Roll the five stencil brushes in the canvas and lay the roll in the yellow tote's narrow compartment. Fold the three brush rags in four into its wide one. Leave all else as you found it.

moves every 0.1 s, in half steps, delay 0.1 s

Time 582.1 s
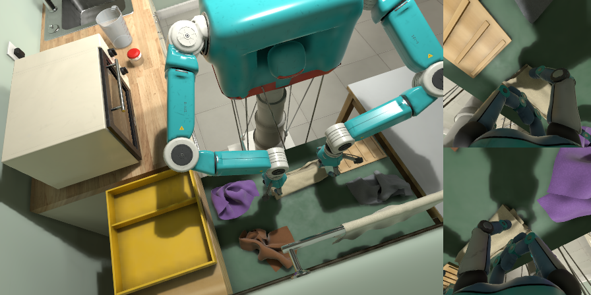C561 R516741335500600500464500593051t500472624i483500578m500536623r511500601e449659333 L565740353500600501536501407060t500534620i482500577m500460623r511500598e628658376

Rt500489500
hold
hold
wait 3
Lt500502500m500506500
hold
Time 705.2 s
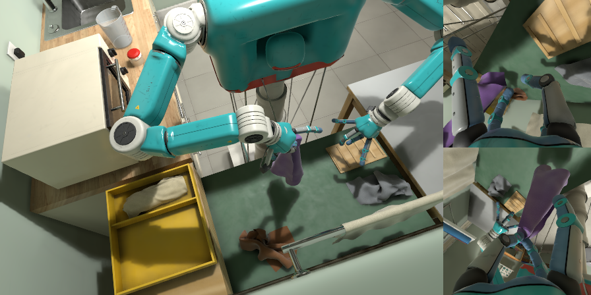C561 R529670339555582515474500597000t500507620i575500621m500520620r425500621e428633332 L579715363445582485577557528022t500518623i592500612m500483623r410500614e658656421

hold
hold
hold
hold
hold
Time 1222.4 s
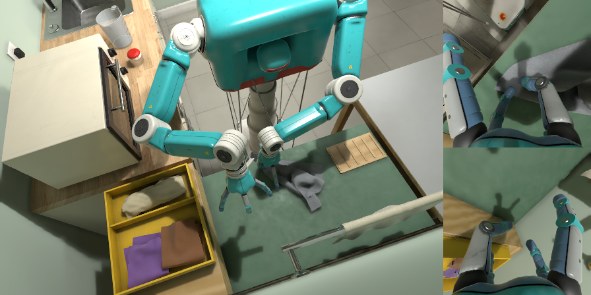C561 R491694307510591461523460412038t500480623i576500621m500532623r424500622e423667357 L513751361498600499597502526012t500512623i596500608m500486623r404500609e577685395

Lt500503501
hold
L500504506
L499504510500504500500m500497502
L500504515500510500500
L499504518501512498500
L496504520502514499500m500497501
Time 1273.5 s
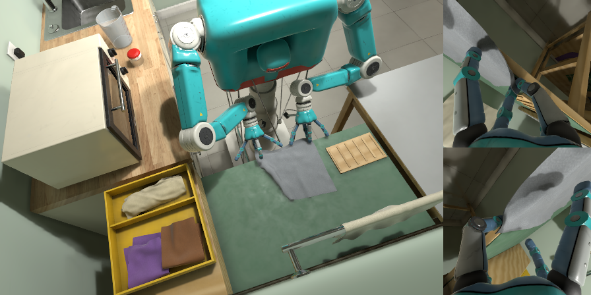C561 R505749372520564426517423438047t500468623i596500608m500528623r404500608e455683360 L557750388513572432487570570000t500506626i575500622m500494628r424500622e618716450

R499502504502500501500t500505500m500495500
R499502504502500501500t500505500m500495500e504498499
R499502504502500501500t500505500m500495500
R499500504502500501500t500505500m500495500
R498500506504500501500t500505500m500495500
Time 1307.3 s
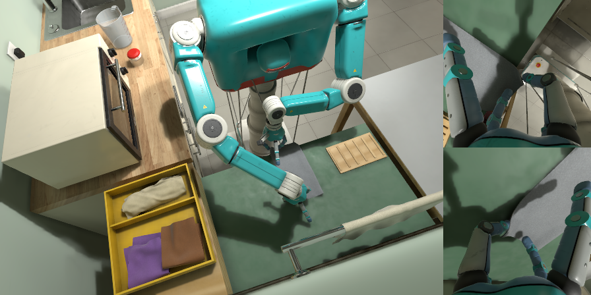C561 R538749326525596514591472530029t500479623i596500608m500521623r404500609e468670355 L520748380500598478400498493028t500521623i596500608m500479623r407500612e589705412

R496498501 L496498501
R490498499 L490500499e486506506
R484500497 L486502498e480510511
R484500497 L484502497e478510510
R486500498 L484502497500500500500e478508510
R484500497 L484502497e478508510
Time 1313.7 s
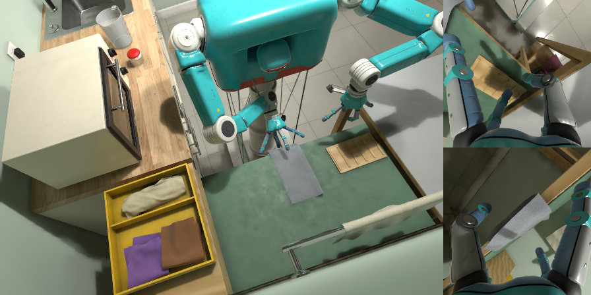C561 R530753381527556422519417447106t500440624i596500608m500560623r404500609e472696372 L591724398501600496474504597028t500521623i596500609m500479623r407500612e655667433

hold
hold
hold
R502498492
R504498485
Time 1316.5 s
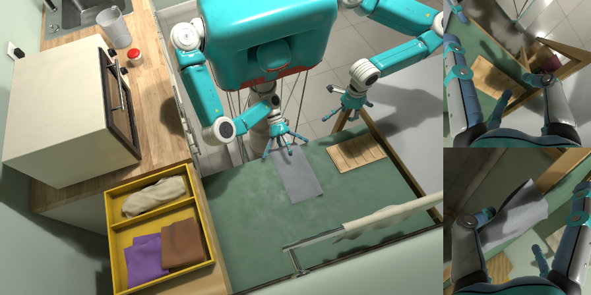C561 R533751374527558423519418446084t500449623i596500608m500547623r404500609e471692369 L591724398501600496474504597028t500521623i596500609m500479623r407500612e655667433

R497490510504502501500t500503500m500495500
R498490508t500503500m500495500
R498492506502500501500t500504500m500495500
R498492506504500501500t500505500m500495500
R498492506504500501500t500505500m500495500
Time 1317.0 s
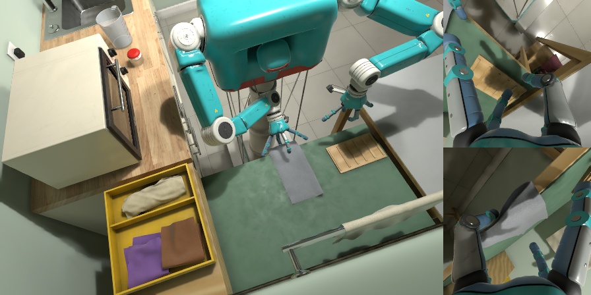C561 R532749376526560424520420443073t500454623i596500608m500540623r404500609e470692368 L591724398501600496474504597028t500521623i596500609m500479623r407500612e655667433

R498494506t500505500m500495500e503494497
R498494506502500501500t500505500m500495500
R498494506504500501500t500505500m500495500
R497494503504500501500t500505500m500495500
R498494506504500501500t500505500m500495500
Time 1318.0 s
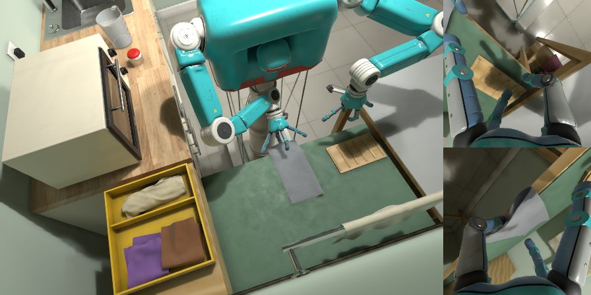C561 R531748379525566429521424438043t500470623i596500608m500526623r404500609e470691368 L591724398501600496474504597028t500521623i596500609m500479623r407500612e655667433

R498502506504500501500t500505500m500495500
R498502506t500505500m500495500
R499502504502500501500t500505500m500495500
R499502504504500501500t500505500m500495500
R496502505503500503500t500505500m500495500
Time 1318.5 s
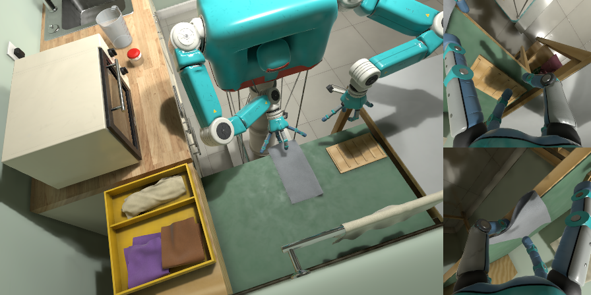C561 R531749380524568430522426436030t500476623i596500608m500520623r404500609e469692368 L591724398501600496474504597028t500521623i596500609m500479623r407500612e655667433

R498500506503500503500t500505500m500495500
R498500506504500501500t500505500m500495500
R499502504t500505500m500495500
R499502504502500501500t500505500m500495500
R498502506504500501500t500505500m500494500
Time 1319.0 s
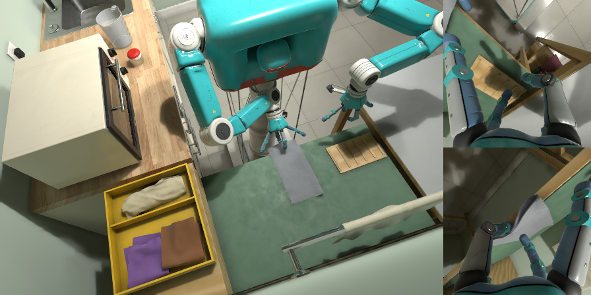C561 R531750381523570432523429434016t500484623i596500608m500514623r404500609e469692368 L591724398501600496474504597028t500521623i596500609m500479623r407500612e655667433

R498502506504500501500t500505500m500494500
R499502504504500501500t500505500m500494500
Rt500505500m500494500
R499498502502500501500t500505500m500493501
Rt500505500m500492501
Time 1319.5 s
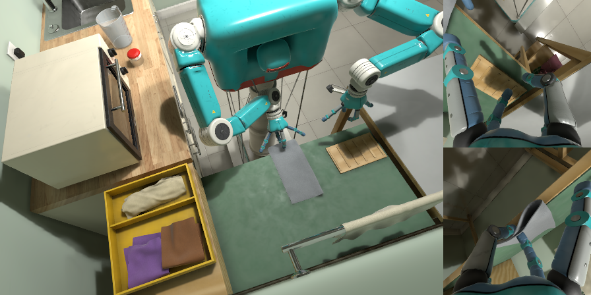C561 R530751382523572435523431432003t500491623i596500608m500507624r404500609e468692368 L591724398501600496474504597028t500521623i596500609m500479623r407500612e655667433

Rt500506499m500492499
Rt500507499m500492498
Rt500505498m500493497
Rt500511493i498500502m500482491r501500501
Rt500518488i497500503m500470482r503500503
Rt500523485i495500504m500464476r506500505
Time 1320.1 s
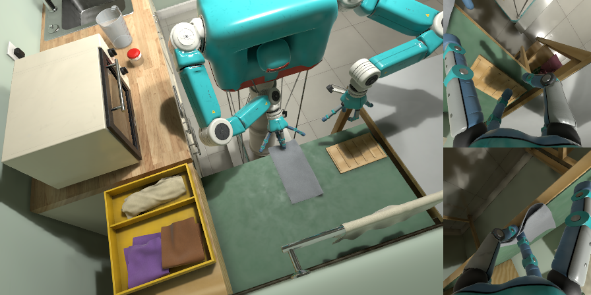C561 R530751382522573435524431431000t500492625i596500609m500505627r404500609e468692368 L591724398501600496474504597028t500521623i596500609m500479623r407500612e655667433

Rt500522485i495500504r506500505
Ri495500504m500466476r506500504
Ri495500504r505500504
Rt500523485i494500504r506500504
Ri494500504r506500504
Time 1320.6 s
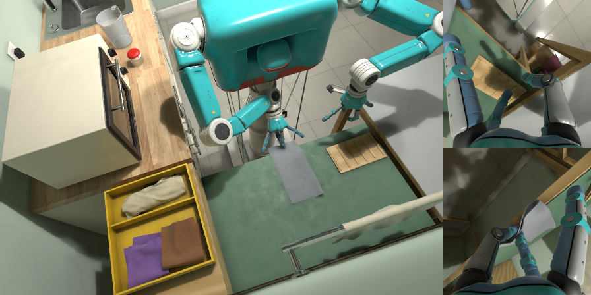C561 R530751382522573435524431431000t500492625i588500615m500503627r412500616e468692368 L591724398501600496474504597028t500521623i596500609m500479623r407500612e655667433

R500494500502500501500i494500504r504500503
R501484498i494500503r504500502
R501476496502500501500i494500503e501484488
R500472492502500501500i495500503r501500500
R502472494i495500503r502500501
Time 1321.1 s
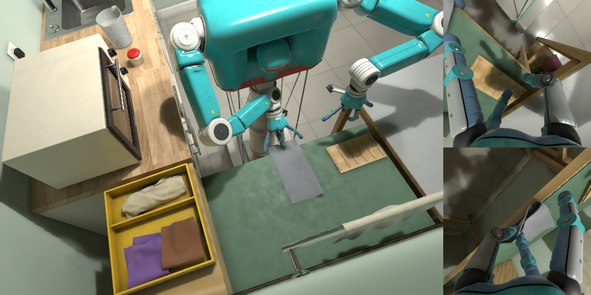C561 R530748381522574437524433430000t500492625i580500620m500503627r419500619e468690366 L591724398501600496474504597028t500521623i596500609m500479623r407500612e655667433

R503470490502500501500r504500502
R503468490
R503466490502500501500i499500500
R503464488504500501500r503500501
R504462485506500502500e499474483
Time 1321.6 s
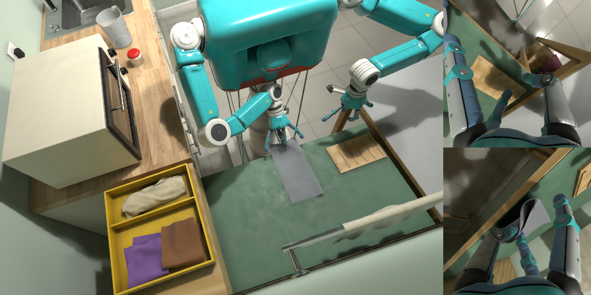C561 R531739378521576439525435428000t500492625i576500622m500503627r423500621e467685363 L591724398501600496474504597028t500521623i596500609m500479623r407500612e655667433

R506460481505500504500i499500500r502500501
R506456479505500504500
R507454475508500502500
R506452471508500502500
R508450467508500502500
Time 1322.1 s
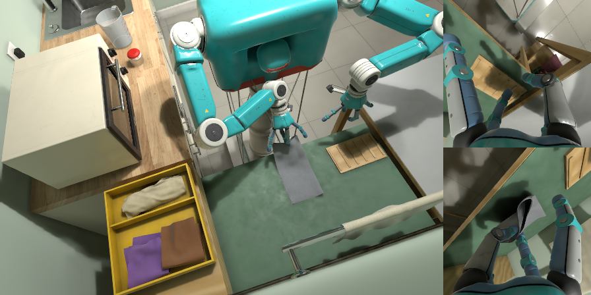C561 R533729372520580444526440424000t500492625i575500622m500503627r424500622e465678358 L591724398501600496474504597028t500521623i596500609m500479623r407500612e655667433

R511448462510500503500e491458481
R512448458510500503500e491456481
R511448453508500502500e490460483
R512448451508500502500
R510444451508500502500 L499496502
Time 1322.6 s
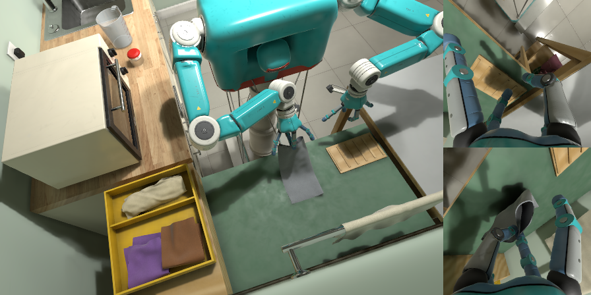C561 R536714359517586451528448419000t500492625i575500622m500503627r425500622e462666353 L591724398501600496474504597028t500521623i596500609m500479623r407500612e655667433

R506444452506500502500
R498442449505500504500
R492444448506500502500
R487446450506500502500
R482454455
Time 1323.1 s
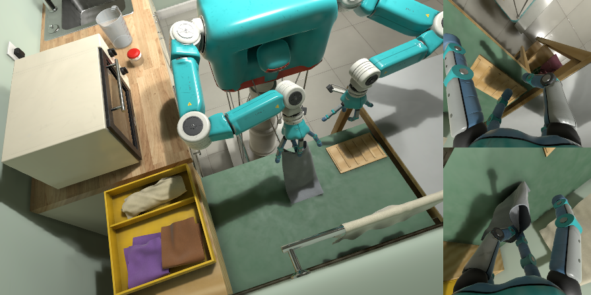C561 R536700346516589456529453416000t500492625i575500622m500503627r425500622e457657350 L591724398501600496474504597028t500521623i596500609m500479623r407500612e655667433

R480460463504500501500
R476468468504500501500
R473474471
R470478473502502501500e471480498
R467480476
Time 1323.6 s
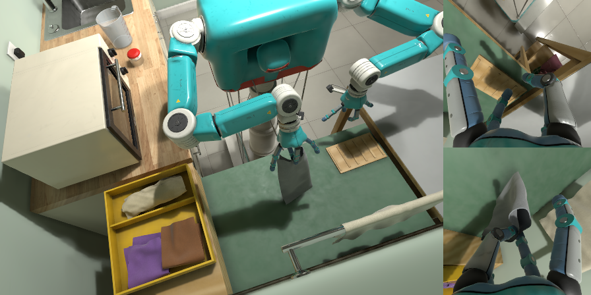C561 R529692337515590459529456415000t500492625i575500622m500503627r425500622e450651349 L591724398501600496474504597028t500521623i596500609m500479623r407500612e655667433

R465482477502500501500
R464486481
R461488483501500502500
R461490483
R468492487502500501500
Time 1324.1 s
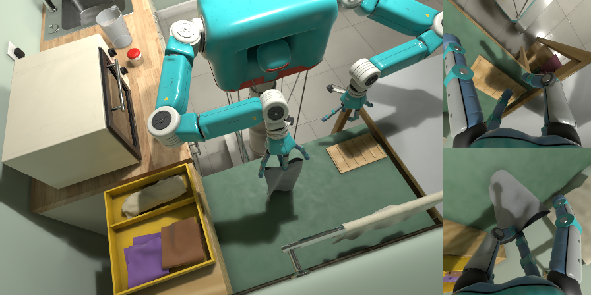C561 R518688330513591461530458414000t500492625i575500622m500503627r425500622e440649349 L591724398501600496474504597028t500521623i596500609m500479623r407500612e655667433

R483496495
hold
R501496502
hold
hold
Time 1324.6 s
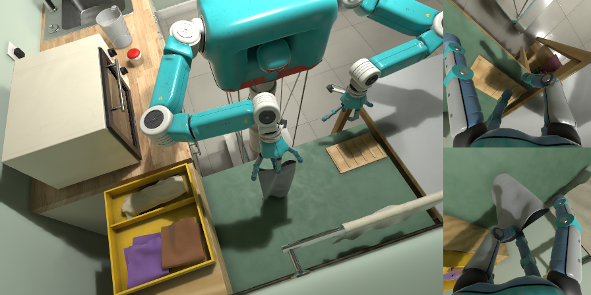C561 R516688329513591461530459414000t500492625i575500622m500503627r425500622e437649350 L591724398501600496474504597028t500521623i596500609m500479623r407500612e655667433

hold
hold
hold
hold
hold
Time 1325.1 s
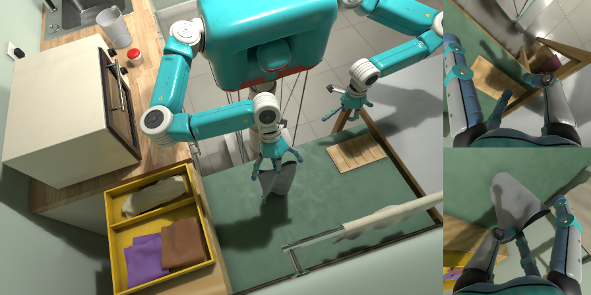C561 R516688329513591461530459414000t500492625i575500622m500503627r425500622e438649350 L591724398501600496474504597028t500521623i596500609m500479623r407500612e655667433

hold
hold
hold
hold
hold
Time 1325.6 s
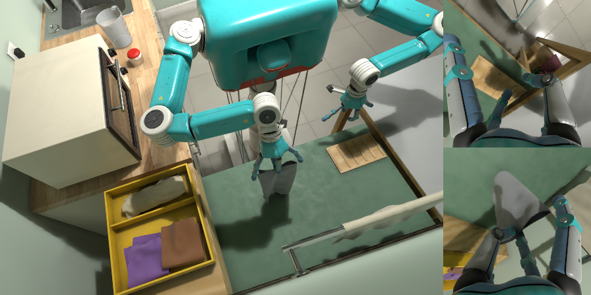C561 R516688329513591461530459414000t500492625i575500622m500503627r425500622e438649350 L591724398501600496474504597028t500521623i596500609m500479623r407500612e655667433

hold
hold
hold
hold
hold
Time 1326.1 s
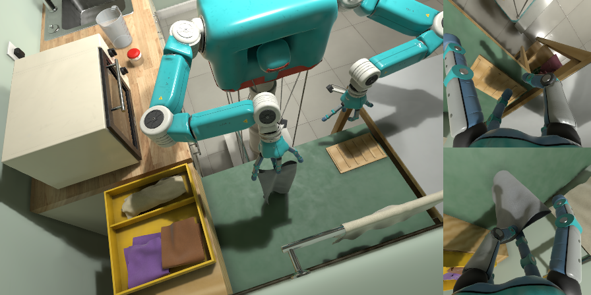C561 R516688329513591461530459414000t500492625i575500622m500503627r425500622e438649350 L591724398501600496474504597028t500521623i596500609m500479623r407500612e655667433

hold
hold
hold
hold
hold
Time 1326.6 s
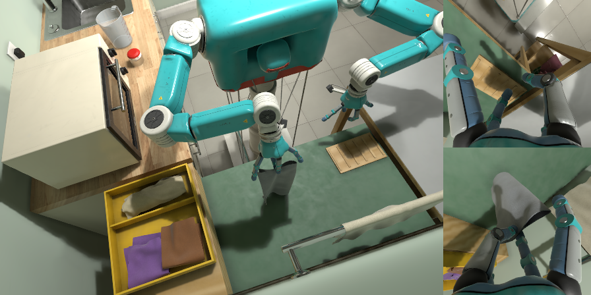C561 R516688329513591461530459414000t500492625i575500622m500503627r425500622e438649350 L591724398501600496474504597028t500521623i596500609m500479623r407500612e655667433

hold
hold
hold
R499496502 L499496502
R499488502e500498500 L499488502e499494502
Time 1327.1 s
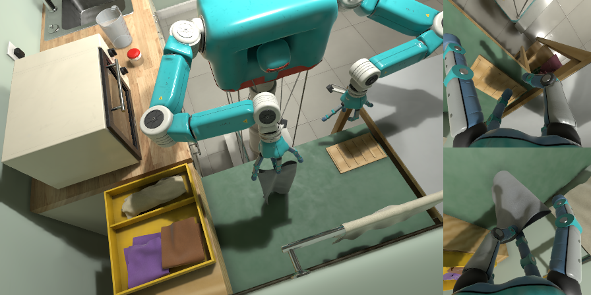C561 R516688329513591461530459414000t500492625i575500622m500503627r425500622e438649350 L591724398501600496474504597028t500521623i596500609m500479623r407500612e655667433

R499476502e501492502 L500476500e499486504
R499466502e503484503 L499468502e498478506
R499458502e503478503 L499458502e498470506
R500450500e503470503 L499450502e499464504
R499446502e504466501 L499446502e499462502
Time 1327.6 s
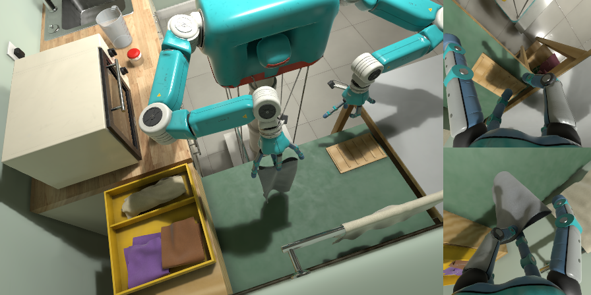C561 R516679329514591461530459414000t500492625i575500622m500503627r425500622e438643350 L591716398501600496474504597028t500521623i596500609m500479623r407500612e654660434

R499452502e504468501 L499452502e499464502
R499460502e501472502 L499460502e499468504
R499460502e501470502 L500460500e499466504
R499454502e501466502 L500454500e499462502
R499456502e501466502 L499456502e499464502
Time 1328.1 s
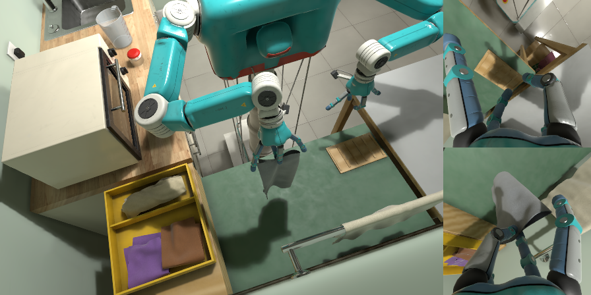C561 R516667329513591461530459414000t500492625i575500622m500503627r425500622e439634351 L591704398501600496474504597028t500521623i596500609m500479623r407500612e654650435

R499458502e501468502 L499458502e499466502
R499460502e501470502 L499460502e499466502
R499458502e501468502 L499460502e499466502
R499460502e501468502 L499462502e499466502
R499460502e501470502 L499460502e499466502
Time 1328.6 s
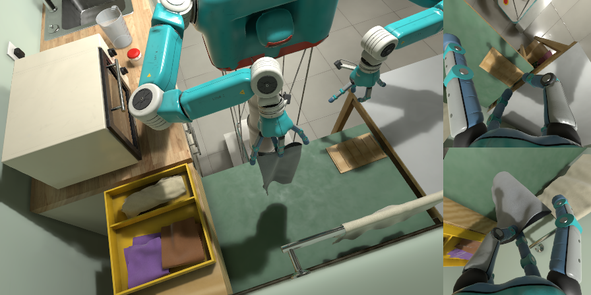C561 R516656329513591461529459414000t500492625i575500622m500503627r425500622e439625351 L591693398501600496474504597028t500521623i596500609m500479623r407500612e654640435

R499460502e502470501 L499460502e499466502
R499460502e502470501 L499460502e499468502
R499462502e501472502 L499462502e498470501
R499460502e503472503 L499460502e498468501
R499460502e503472503 L499460502e499466502
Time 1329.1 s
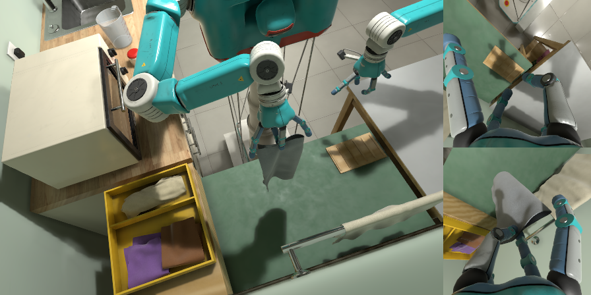C561 R516646329513591461530459414000t500492625i575500622m500503627r425500622e440617352 L591682398501600496474504597028t500521623i596500609m500479623r407500612e653631436

R499462502e503472503 L499462502e497468503
R499466502e501476502 L499468502e496470505
R499476502e503484503 L499476502e496480505
R499488502e503498503 L499488502e497494503
Re504504501
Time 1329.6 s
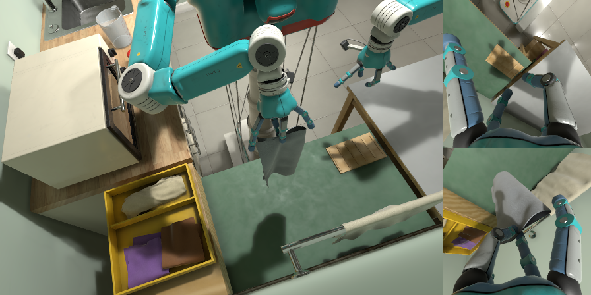C561 R516638329513591461529459414000t500492625i575500622m500503627r425500622e441612352 L591674398501600496474504597028t500521623i596500609m500479623r407500612e653624437

L500496500
hold
R499494502
hold
hold
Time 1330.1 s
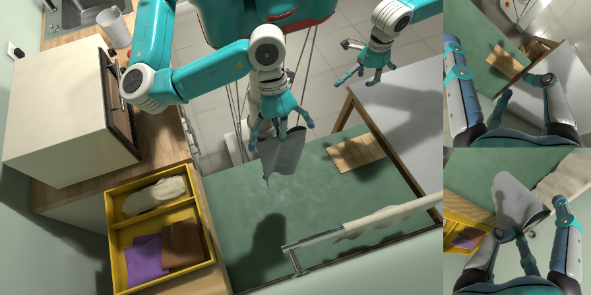C561 R516638329513591461530459414000t500492625i575500622m500503627r425500622e441612352 L591674398501600496474504597028t500521623i596500609m500479623r407500612e653625437

B501500500
B510500500
B524500500
L502500492502500501500 B536500500
L503500490 B544500499
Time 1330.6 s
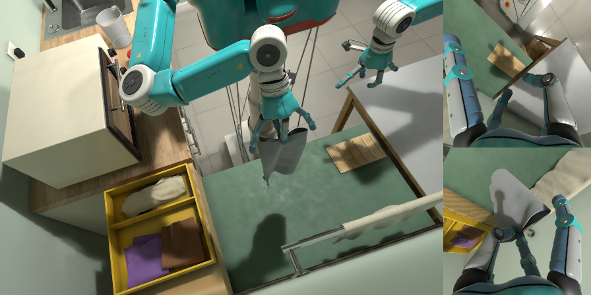C561 R518637323513591461529459414000t500492625i575500622m500503627r425500622e443612343 L592674392501600496474505597028t500521623i596500609m500479623r407500612e655625427

B543500499
B535500499
B522500499
hold
hold
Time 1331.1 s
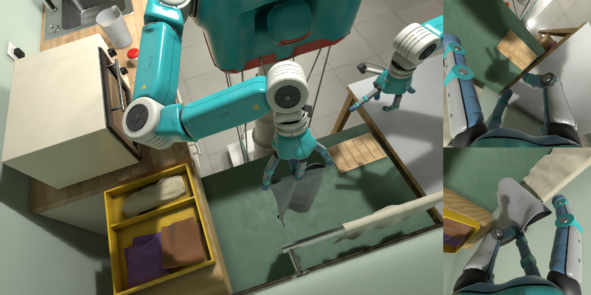C561 R522638304513591462529459413000t500492625i575500622m500503627r425500622e447612328 L597674373501600497474503597028t500521623i596500609m500479623r407500612e659624413

hold
hold
hold
hold
hold
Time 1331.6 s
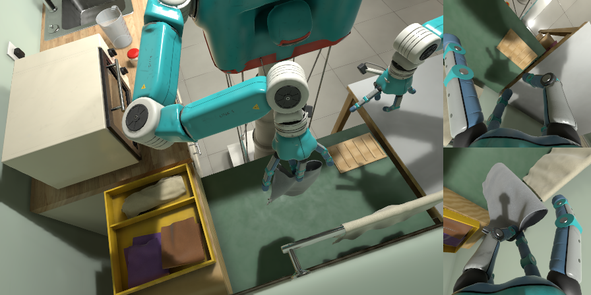C561 R522638304513591461529459414000t500492625i575500622m500503627r425500622e447612328 L597674373501600497474503597028t500521623i596500609m500479623r407500612e659624412

hold
hold
hold
hold
hold
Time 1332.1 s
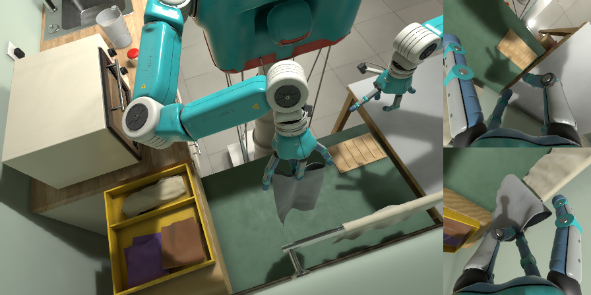C561 R522638305513591461529459414000t500492625i575500622m500503627r425500622e447612328 L597674374501600497474504597028t500521623i596500609m500479623r407500612e659624412

E490497
E465492
E431484
E399478
E377473
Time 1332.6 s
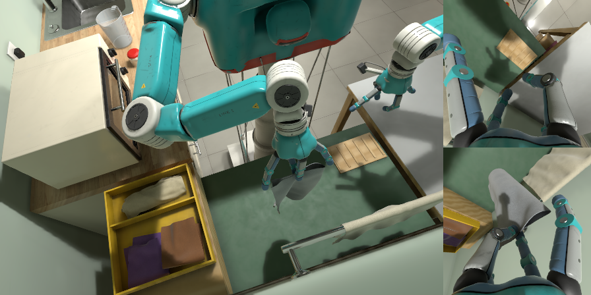C561 R522638305513591461529459414000t500492625i575500622m500503627r425500622e447612328 L597674374501600497474504597028t500521623i596500609m500479623r407500612e659624412

E368471
E373472
E393476
E425483
hold
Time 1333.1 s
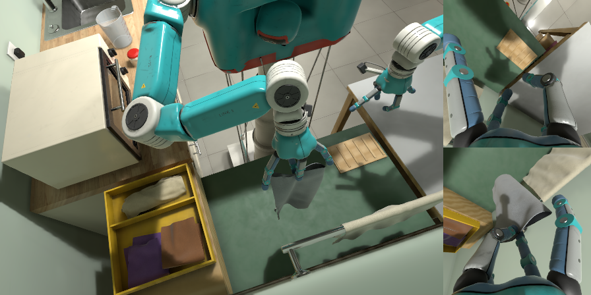C561 R522638305513591461529459414000t500492625i575500622m500503627r425500622e447612328 L597674374501600497474504597028t500521623i596500609m500479623r407500612e659624412

hold
hold
hold
hold
hold
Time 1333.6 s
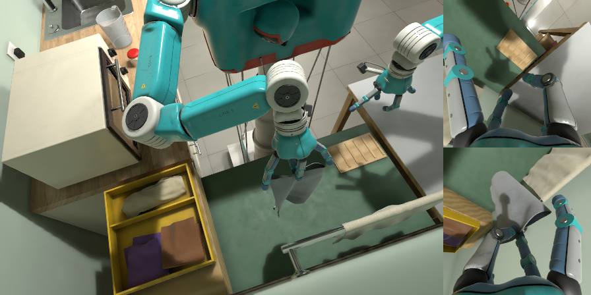C561 R522638305513591461529459414000t500492625i575500622m500503627r425500622e447612328 L597674374501600497474504597028t500521623i596500609m500479623r407500612e659624412

hold
hold
hold
hold
hold
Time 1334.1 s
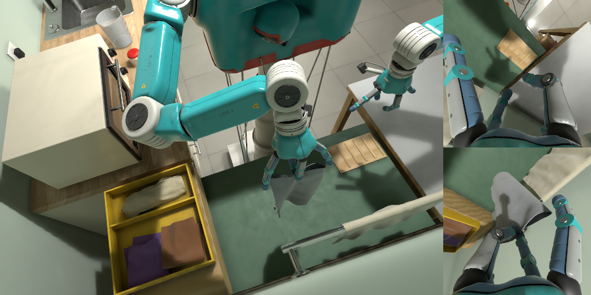C561 R522638305513591461529459414000t500492625i575500622m500503627r425500622e447612328 L597674374501600497474504597028t500521623i596500609m500479623r407500612e659624412

hold
hold
hold
hold
hold
